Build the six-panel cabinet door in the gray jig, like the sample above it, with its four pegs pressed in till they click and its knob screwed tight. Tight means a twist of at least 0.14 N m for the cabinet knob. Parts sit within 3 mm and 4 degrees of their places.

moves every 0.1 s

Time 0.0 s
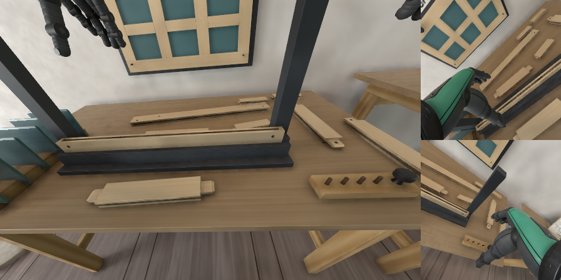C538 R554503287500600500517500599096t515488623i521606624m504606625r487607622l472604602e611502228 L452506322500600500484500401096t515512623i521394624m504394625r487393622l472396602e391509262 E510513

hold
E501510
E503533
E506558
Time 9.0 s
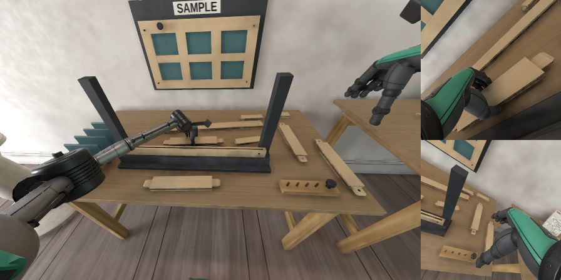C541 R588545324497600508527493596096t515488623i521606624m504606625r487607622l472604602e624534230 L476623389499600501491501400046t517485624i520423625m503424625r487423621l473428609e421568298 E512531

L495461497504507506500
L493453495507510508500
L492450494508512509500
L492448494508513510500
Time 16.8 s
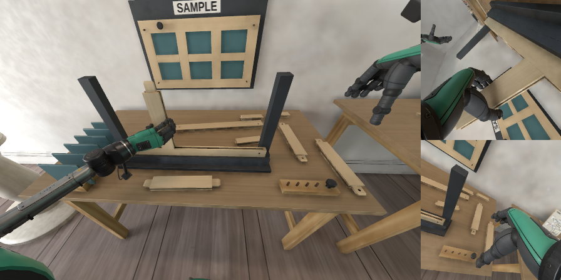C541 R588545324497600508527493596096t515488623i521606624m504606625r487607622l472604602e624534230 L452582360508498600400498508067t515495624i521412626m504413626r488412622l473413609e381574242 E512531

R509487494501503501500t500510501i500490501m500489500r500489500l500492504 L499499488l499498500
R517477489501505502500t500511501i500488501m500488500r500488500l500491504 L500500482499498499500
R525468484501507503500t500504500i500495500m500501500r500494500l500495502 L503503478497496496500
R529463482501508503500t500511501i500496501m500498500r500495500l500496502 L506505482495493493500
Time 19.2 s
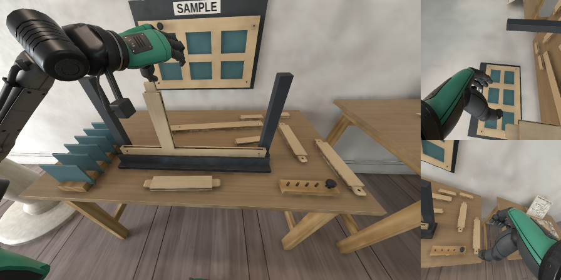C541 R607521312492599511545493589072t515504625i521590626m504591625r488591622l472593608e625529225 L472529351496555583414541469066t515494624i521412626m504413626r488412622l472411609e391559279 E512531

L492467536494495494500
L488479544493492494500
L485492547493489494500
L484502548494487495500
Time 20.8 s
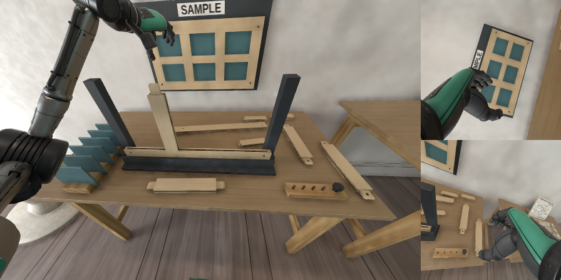C541 R607521312492599512545493589072t515504625i521590626m504591625r488591622l472593608e625529224 L460521389482572567434543438066t515494624i521412626m504413626r488412622l472411609e410553297 E512531

B522539514
B526547516
L498501501 B528553518
B530555519
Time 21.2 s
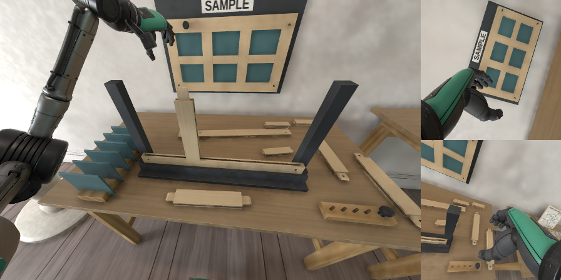C541 R607521312492599511545493589072t515504625i521590626m504591625r488591622l472593608e627529221 L460522388483572567435542437066t515494624i521412626m504413626r488412622l472411609e412553295 E512531

B530555519
B529554519
B527550518
B524543515
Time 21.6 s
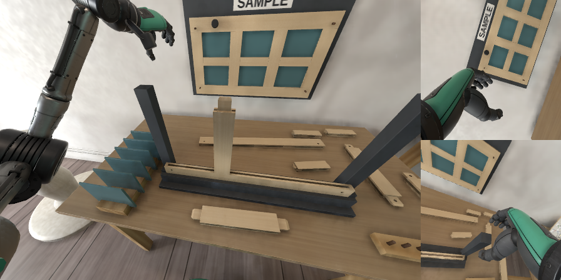C541 R607521312492599511545493589072t515504625i521590626m504591625r488591622l472593608e628529222 L460522388483572567435543437066t515494624i521412626m504413626r488412622l472411609e412553295 E512531

B519535512
B514526509
B508514505
hold
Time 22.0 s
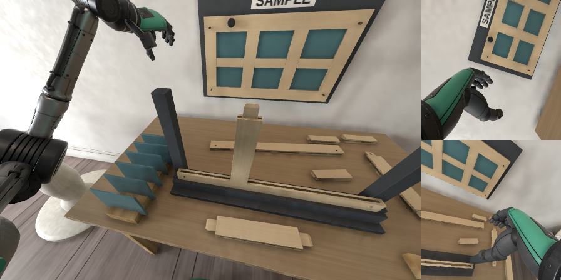C541 R607521312493599511545493589072t515504625i521590626m504591625r488591622l472593608e626529224 L460523388483573567435543437066t515494624i521412626m504413626r488412622l472411609e410553296 E512531

hold
hold
hold
hold
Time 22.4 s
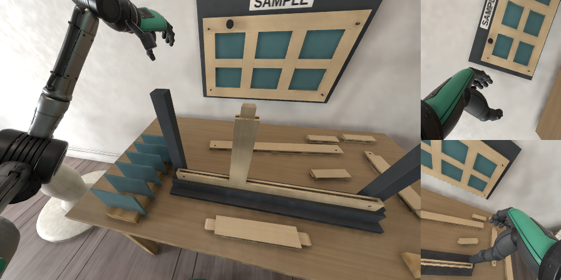C541 R607521312492599511545493589072t515504625i521590626m504591625r488591622l472593608e625529225 L460522388483572567435543437066t515494624i521412626m504413626r488412622l472411609e409553297 E512531

hold
hold
hold
R500490499
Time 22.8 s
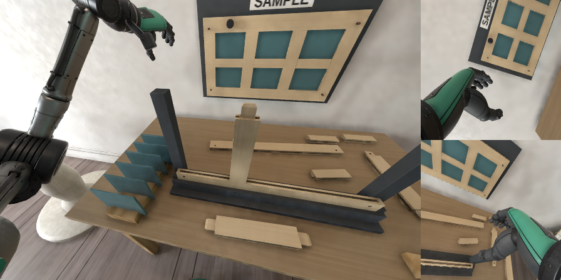C541 R607521312492599511545493589072t515504625i521590626m504591625r488591622l472593608e625529225 L460522388483572567435543437066t515494624i521412626m504413626r488412622l472411609e409553297 E512531

R499479499
R498470500
R499464500
R500461500
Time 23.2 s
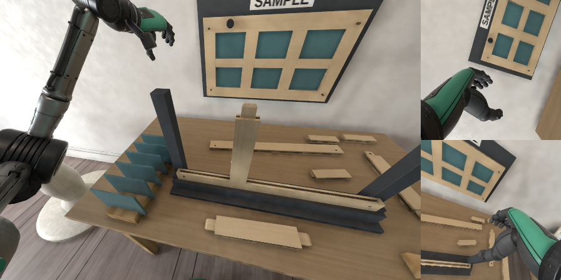C541 R607507312492599511545494589072t515504625i521590626m504591625r488591622l472593608e622524231 L460522388483572567435543437066t515494624i521412626m504413626r488412622l472411609e409553297 E512531

R500462499
R500471499
R500482500
R500492500
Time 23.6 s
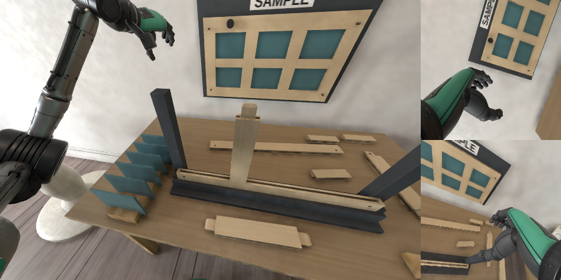C541 R607496312492599511545494589072t515504625i521590626m504591625r488591622l472593608e619517237 L460522388483572567435543437066t515494624i521412626m504413626r488412622l472411609e409553297 E512531

hold
hold
hold
R505506505500502501500
R518522518498508505500
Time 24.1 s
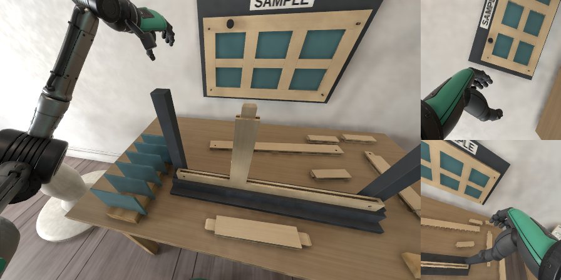C541 R608498314491599511548494588072t515504625i521590626m504591625r488591622l472593608e619517237 L460522388483572567435543437066t515494624i521412626m504413626r488412622l472411609e409553297 E512531

R537546533496516511500e504513502
R558573543495524514500e507520498
R579601541493532514500e508529499
R596626526492539511500e508532496
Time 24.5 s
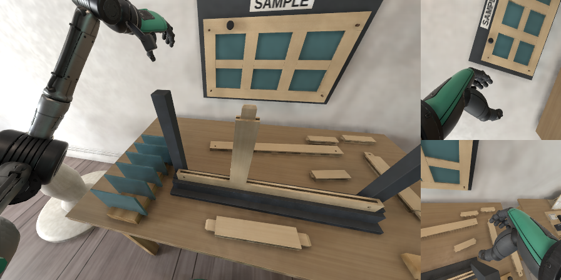C541 R636534330475597508577515562072t515504625i521591626m504591625r488591622l472593608e621526238 L460522389483572567435543437066t515494624i521412626m504413626r488412622l472411609e409553297 E512531

R607644501491543506500e508536492
R611645470491543499500e508533488
R608636440491539493500e507532483
R597614421491533488500e506528483
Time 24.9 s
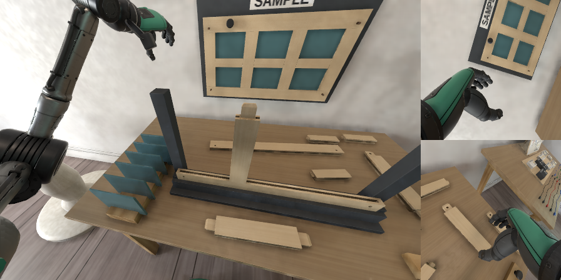C541 R682594313483598507598517505072t515504625i521591626m504591625r488591622l472593608e623540234 L460522388483572567435543437066t515494624i521412626m504413626r488412622l472411609e409553297 E512531

R579586417492526486500e505522483
R558557427493519487500e503515485
R537532449495512490500
R517513475
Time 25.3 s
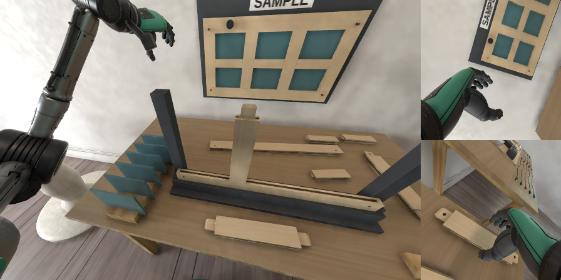C541 R704616286499600500598501480072t515504625i521591626m504591625r488591622l472593608e624547229 L460522389483572567435543437066t515494624i521412626m504413626r488412622l472411609e409553297 E512531

hold
R500500499
hold
R500500500
E490497
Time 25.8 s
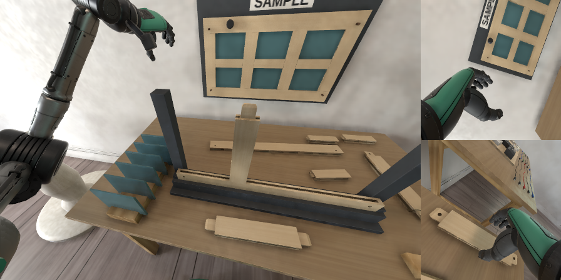C541 R705617285500600500598500480072t515504625i521591626m504591625r488591622l472593608e625548228 L460522389483572567435543437066t515494624i521412626m504413626r488412622l472411609e409553297 E512531

E466489
E438480
E421475
E426477
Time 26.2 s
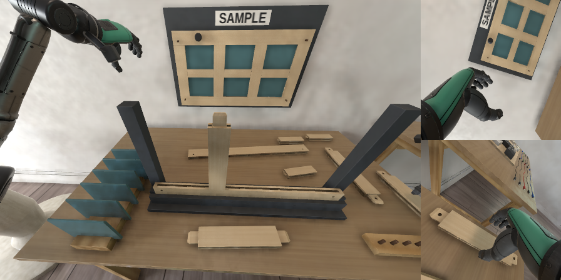C537 R689618326500600500600500501072t515504625i521591626m504591625r488591622l472593608e622549253 L428524377470572562449543425066t515494624i521412626m504413626r488412622l472411609e397555276 E500527

E450484
hold
hold
hold
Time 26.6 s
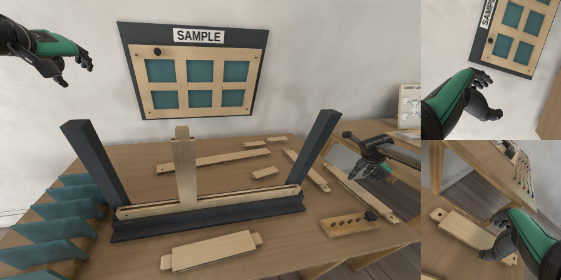C534 R669619356500600500598500518072t515504625i521591626m504591625r488591622l472593608e616550273 L404525362459572556462543418066t515494624i521412626m504413626r488412622l472411609e390556258 E490524

hold
hold
hold
R501505499
R502511497
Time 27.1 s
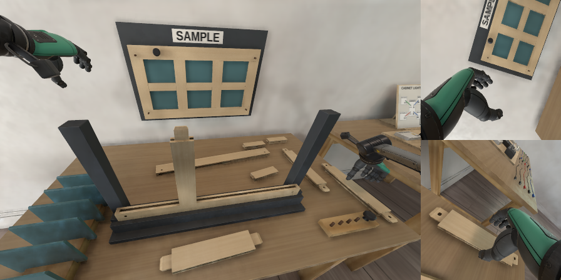C534 R669621356500600500598500518072t515504625i521591626m504591625r488591622l472593608e616551274 L403525362459572556463543418066t515494624i521412626m504413626r488412622l472411609e390556258 E490524

R502517497500501499500
R502520498
R501522499
R500520500t500501500i500498500m500497500r500497500l501498501
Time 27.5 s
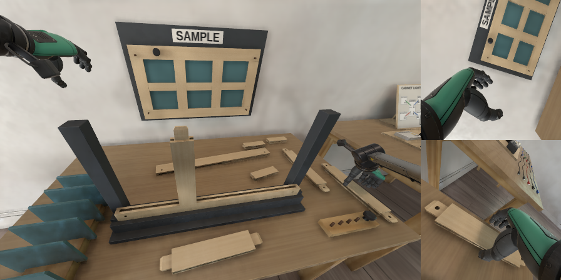C534 R670630355501600500598500517072t515504625i521591626m504591625r488591622l472593608e614554275 L403525362459572556462543418066t515494624i521412626m504413626r488412622l472411609e390556258 E490524

R500515500t500503500i500496500m500495500r500495500l501495501
R500509500i500496500m500495500r500495500
R500504500t500503500i500496500m500495500r500495500l500494500
Rt500503500i500496500m500495500r500495500l500494500
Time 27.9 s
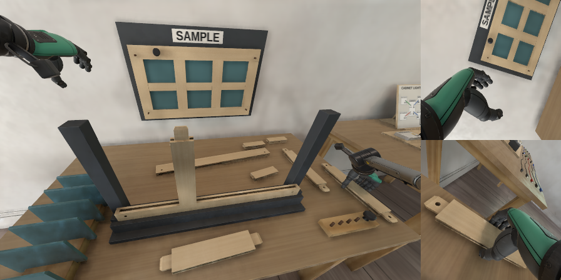C534 R670633355501600500599499517063t515507625i521586626m504584625r488585622l473585609e612557277 L403525362459572556462543418066t515494624i521412626m504413626r488412622l472411609e390556258 E490524

Ri500496500m500495500r500495500l500495500
Rt500503500i500496500m500495500r500495500l500494500
Rt500503500i500495500m500495500r500495500l500494500
Rt500503500i500495500m500500499r500495500l500495500
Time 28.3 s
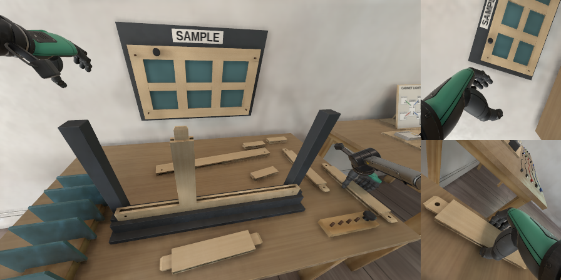C534 R670633355501600500598499517054t515510625i521580626m504579625r488579622l473578609e612557277 L403525362459572556462543418066t515494624i521412626m504413626r488412622l472411609e390556257 E490524

Rt500504500i500495500m500501500r500495500l500495500
Rt500504500i500495500r500499500l500495500
Rt500501500i500499500l499500500
Rt501516498i500493499m500495499r500498499l500502500
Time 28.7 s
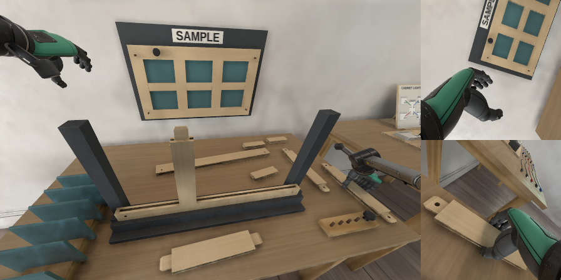C534 R670633355501600500598499517053t515511625i521578626m504580625r488578622l472574609e612557277 L403525362459572556462543418066t515494624i521412626m504413626r488412622l472411609e390556258 E490524

Rt502531494i500485497m500491498r500496499
Rt503540489i500479495m500489498r500494499
Ri499478495m500491498
R500498500t503540488i499475494m500488497l500496500
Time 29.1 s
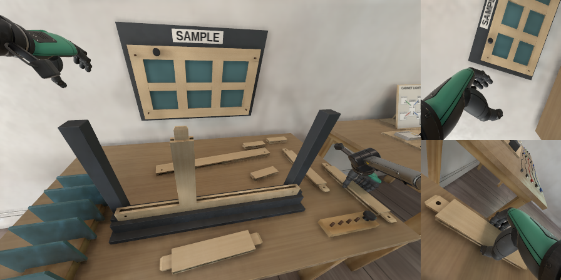C534 R670633356501600500598499517048t516515624i521577626m504578625r487578622l473576609e612557277 L403525362459572556462543418066t515494624i521412626m504413626r488412622l472411609e390556258 E490524

hold
Rt502539488r501493499
Rl500499500
hold
R500495499
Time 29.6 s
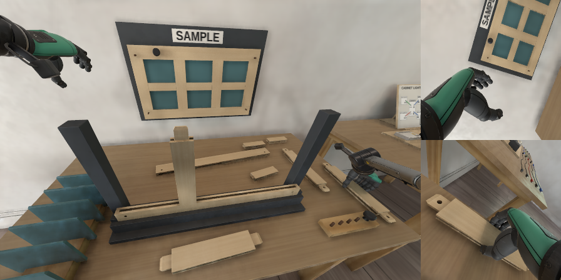C534 R670633356501600500598499517048t517515624i521577626m504577625r488577622l473572609e612556277 L403525362459572556462543418066t515494624i521412626m504413626r488412622l472411609e390556257 E490524

R500488499
R498479498500501501500
R494471497502502503500t500539488m501488497
R487464494504504506500
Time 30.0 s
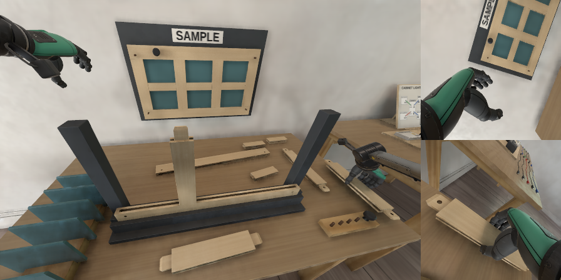C534 R668625355499600501599501516048t517515624i521577626m504577625r488577622l473572609e616552273 L403525362459572556462543418066t515494624i521412626m504413626r488412622l472411609e390556257 E490524

R480458490507506509500
R475454488509508512500
R474453487509509513500
R473454487509510514500
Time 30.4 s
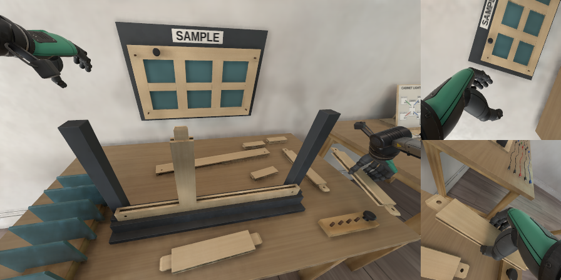C534 R658607351485598515599514505048t516515624i521577626m504577625r488577622l473572609e624545259 L403525362459572556462543418066t515494624i521412626m504413626r488412622l472411609e390556258 E490524

R473454487510510514500
R473454487510510514500
R472454487510510515500
R472454487510510516500
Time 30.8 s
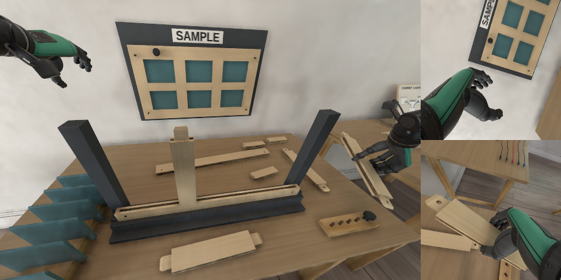C534 R646587346470589533594534494048t516515624i521577626m504578625r488577622l473572609e628542247 L403525362459572556462543418066t515494624i521412626m504413626r488412622l472411609e390556257 E490524

R472455487510510515500e505501479
R472455487510510515500
R471455487511510516500
R470456486510510516500
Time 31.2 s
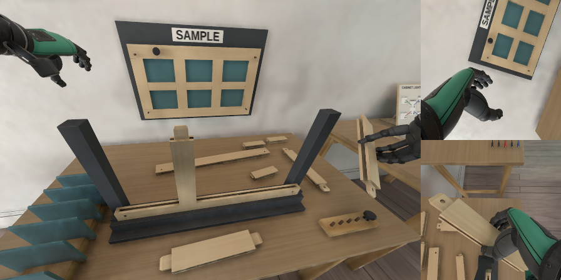C534 R633567341459574553583555487048t515515624i521577626m504577625r488577622l473572609e629542237 L403525361459572556462543418066t515494624i521412626m504413626r488412622l472411609e390556257 E490524

R470456486510510515500
R469457486509510515500
R467459486508509516500
R465460485507508516500e500503497
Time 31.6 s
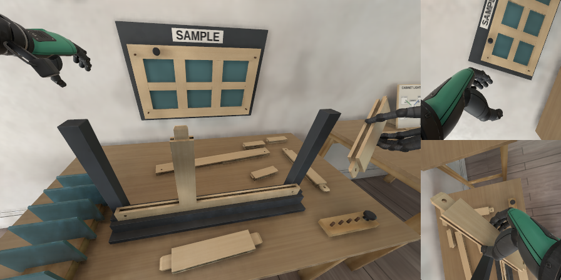C534 R619548336454556569566573485048t515515624i521577626m504577625r488577622l473572609e629542232 L403525361459572556462543418066t515494624i521412626m504413626r488412622l472411609e390556258 E490524

R463462484506508516500e500504500
R461465483504507516500
R459468483502505516500
R457470482501504516500
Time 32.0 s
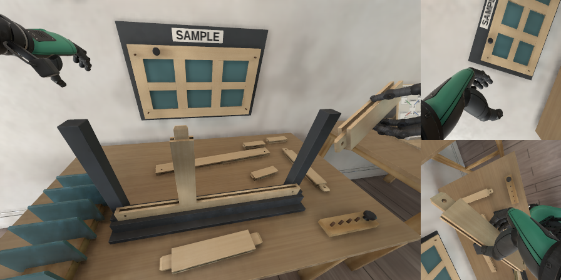C534 R603533329452540578546587483048t514515624i521577626m504577625r488577622l473572609e629543232 L403525361459572556462543418066t515494624i521412626m504413626r488412622l472411609e390556258 E490524

R455473482500503516500
R454477481497501516500
R452481480495499516500
R451486479494498516500
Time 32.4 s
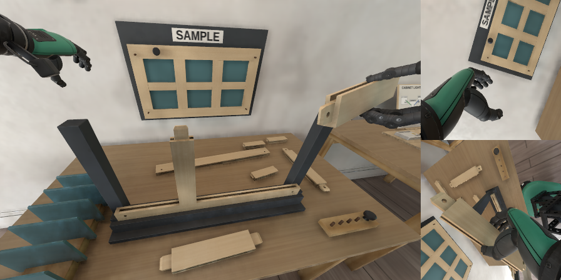C534 R583522321446531579524595479048t515515624i521577626m504577625r488577622l473572609e629541237 L403525361459572556463543418066t515494624i521412626m504413626r488412622l472411609e390556258 E490524

R451490479492496517500
R451495479490494517500
R450499479489492516500
R451504480488490516500
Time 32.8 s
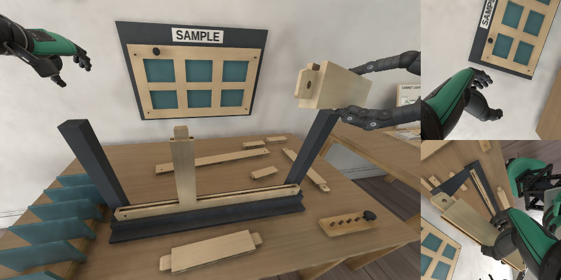C534 R561520312435527571504594467048t515515624i521577626m504577625r488577622l473572609e629539241 L403525361459572556463543418066t515494624i521412626m504413626r488412622l472411609e390556258 E490524

R451508480486488516500
R452512480485487515500
R453515481484486515500
R454517481484486515500
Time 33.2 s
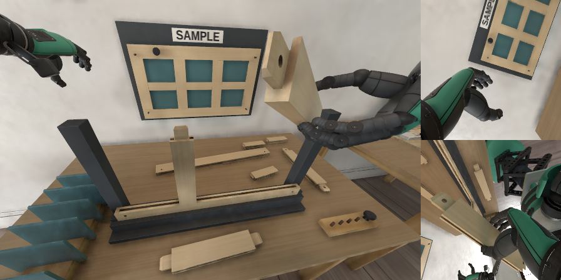C534 R540525303418524552491585448048t515515624i521577626m504577625r488577622l473572609e628539244 L403525361459572556463543418066t515494624i521412626m504413626r488412622l472411609e390556258 E490524

R454519482484486515500
R453520483484487515500t504539488
R453520484484488515500
R453520484485490515500
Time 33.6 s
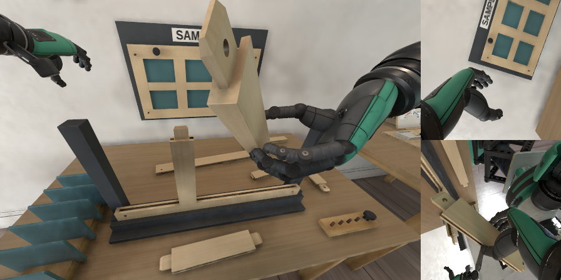C534 R519534295406515531487568427047t516515624i521578626m504577625r488577622l473572609e627539250 L403525361459572556463543418066t515494624i521412626m504413626r488412622l472411609e390556258 E490524

R452521485486492515500e493502525
R451521486486495515500e491502528
R451521488486498514500e488503531
R451522490487501513500
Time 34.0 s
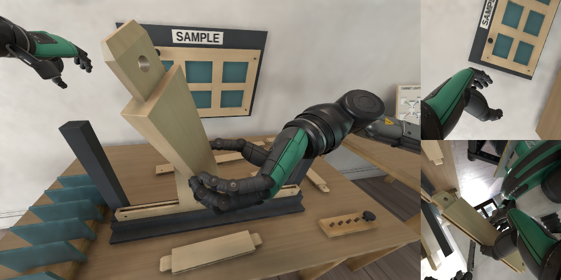C534 R500542289402501522482550415047t517515624i521578626m504577625r488576622l473572609e622541263 L403525362459572556463543418066t515494624i521412626m504413626r488412622l472411609e390556258 E490524

R450522492488505513500
R450522494488509512500t501539488r500494499
R451522496488514510500
R455519499489518508500
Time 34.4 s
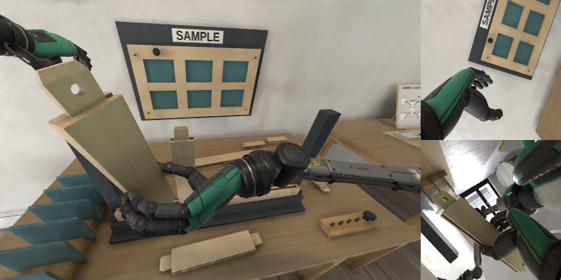C534 R476552286407487535463527411047t517515624i521578626m504577625r488576622l473572609e612548279 L403525362459572556463543418066t515494624i521412626m504413626r488412622l472411609e390556257 E490524

R460516502491521506500
R466514506492522505500
R470512507492523503500e459521527
R473510507493523502500e453522525
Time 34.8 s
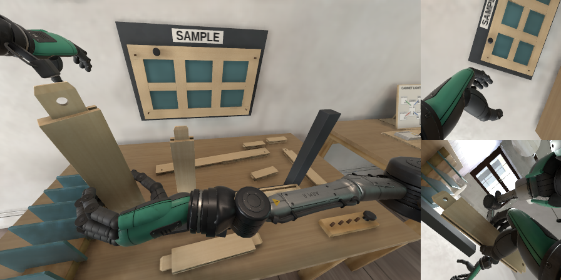C534 R461558290424486564434513426047t517515624i521578626m504577625r488576622l473572609e596556292 L403525362459572556463543418066t515494624i521412626m504413626r488412622l472411609e390556257 E490524

R474510507494524501500t500539488e446523523
R471511509493525501500e435526519
R468511510492527502500e425529511
R467511512493528502500
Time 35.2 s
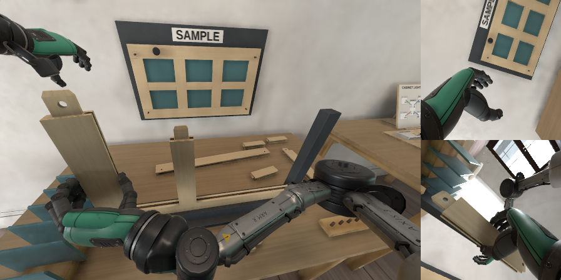C534 R449562295454493588411504454047t516515624i521577626m504577625r488576622l473572609e568567300 L403525361459572556463543418066t515494624i521412626m504413626r488412622l472411609e390556257 E490524

R467511512493526501500
R473512514494520501500
R483512518497512501500
R492510518499505500500
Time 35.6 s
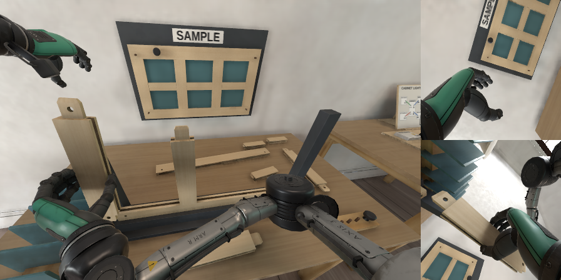C534 R440568303482500598402500482047t516515624i521577626m504577625r488576622l473572609e547575297 L403525362459572556463543418066t515494624i521412626m504413626r488412622l472411609e390556258 E490524

R497507513
R499504508t499539488
hold
R499500501
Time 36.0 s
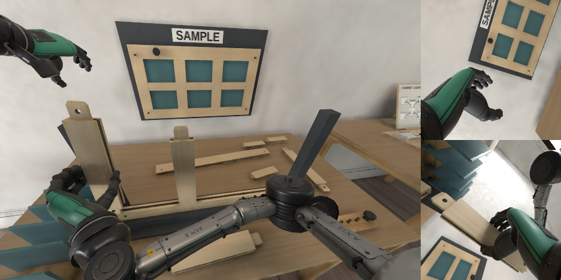C534 R439570307483500598402500483047t516515624i521577626m504577625r488576622l473572609e547576297 L403525362459572556462543418066t515494624i521412626m504413626r488412622l472411609e390556258 E490524

hold
hold
hold
E506500
E523500
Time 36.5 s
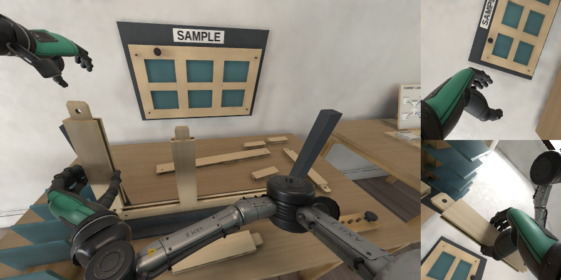C534 R439570308484500599401500484047t515515624i521577626m504577625r488576622l473572609e548576296 L405525363460572556461543418066t515494624i521412626m504413626r488412622l472411609e390556259 E491524

E539500
E541500
hold
hold
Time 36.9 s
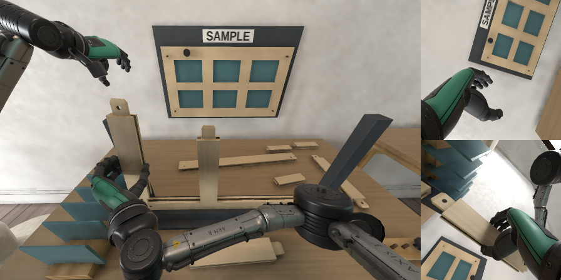C534 R452570316498500600400500498047t515515624i521577626m504577625r488576622l473572609e557576288 L426525375469572562450543425066t515494624i521412626m504413626r488412622l472411609e396556275 E499524

hold
hold
hold
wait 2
R501505502502500499500
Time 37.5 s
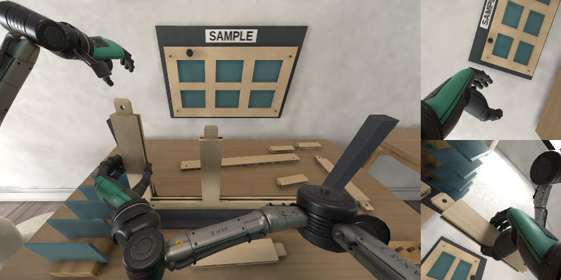C534 R453570316499499600400500499047t515515624i521577626m504577625r488577622l473572609e558576288 L427525376469572562449543425066t515494624i521412626m504413626r488412622l472411609e397556276 E500524

R501511504504499497500e504497501
R501513505505499496500
R501511505505499496500
R500507502503499497500
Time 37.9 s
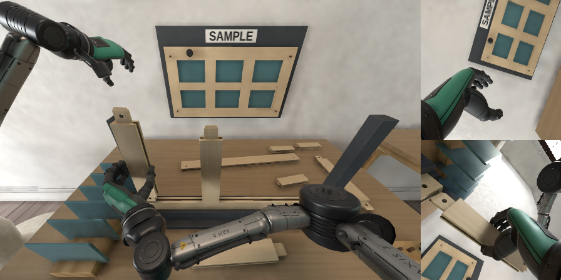C534 R453575318497492600400506498047t515515624i521577626m504577625r488577622l473572609e560575288 L427525376469572562449543425066t515494624i521412626m504413626r488412622l472411609e397556276 E500524

R500502501
R500500500
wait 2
R500500501
R500500502501500500500
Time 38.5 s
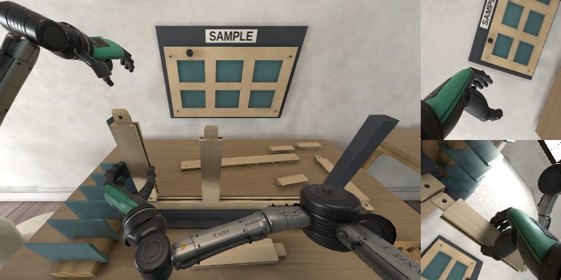C534 R453576318497492600400507498047t515515624i521577626m504577625r488577622l473572609e560575288 L427525376469572562449543425066t515494624i521412626m504413626r488412622l472411609e397556276 E500524

R500501502
R499503502501499500500
R499505502
R500506501
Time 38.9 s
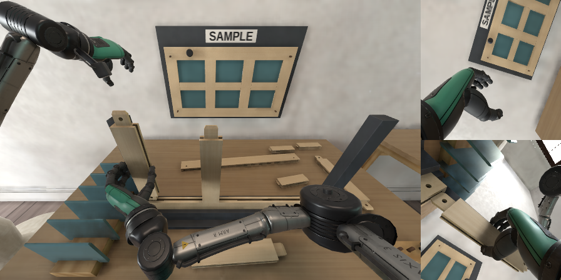C534 R452577319496490599400507497048t515515624i521577626m504577625r488577622l473572609e560576288 L427525376469572562449543425066t515494624i521412626m504413626r488412622l472411609e397556276 E500524

R501506501
R501505501
R500505501
R500505501
